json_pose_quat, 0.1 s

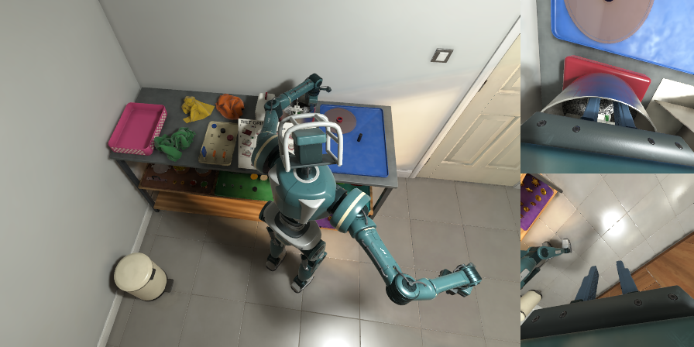R 148 -676 148, 0 0 -100, 10 -99 0, 33. L 595 367 158, 0 1 -100, -81 -58 -1, 23. Base. Camera -551 -344 1578, 36 38 -85, 67 -74 -4
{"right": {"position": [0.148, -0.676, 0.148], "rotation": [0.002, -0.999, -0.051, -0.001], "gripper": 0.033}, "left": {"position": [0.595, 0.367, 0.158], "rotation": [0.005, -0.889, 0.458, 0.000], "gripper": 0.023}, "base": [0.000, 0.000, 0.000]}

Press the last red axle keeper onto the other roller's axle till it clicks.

{"right": {"position": [0.150, -0.675, 0.149], "rotation": [0.001, -0.999, -0.051, 0.000]}, "left": {"position": [0.595, 0.368, 0.150], "rotation": [0.003, -0.889, 0.458, 0.005], "gripper": 0.000}}
